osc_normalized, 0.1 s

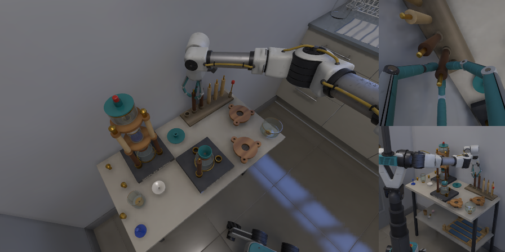R 661 -562 150, 11 -6 -99, 1 100 -6, 17, tips 0 -14 199, 13 7 199, -13 7 199. Base. Camera 395 33 835, 26 -50 -83, -92 -40 -4

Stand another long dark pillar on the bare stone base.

[0.000, 0.001, 0.043, 0.000, 0.000, 0.000, 0.98, 0.000, 0.000, 0.000, 0.000, 0.000, 0.000, 0.000, 0.000, 0.000, 0.000, 0.000, 0.000]
